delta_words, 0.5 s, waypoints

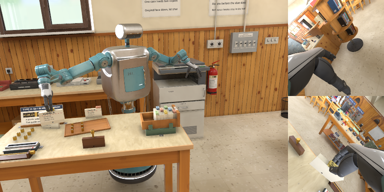R -533 386 1098, 0 100 -1, 31 -1 -95, 13, tips 16 32 124, 21 60 125, 5 60 126. L 410 412 1826, 0 100 0, -93 0 36, 96, tips 15 12 123, 21 -106 124, 4 -106 125. Base. Camera 631, -1 30 96, 100 5 0

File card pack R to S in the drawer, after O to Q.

R right 51 up 11 away 72 ccw 21 close 12t502519493i499487495m500492497 L right 0 B500500500
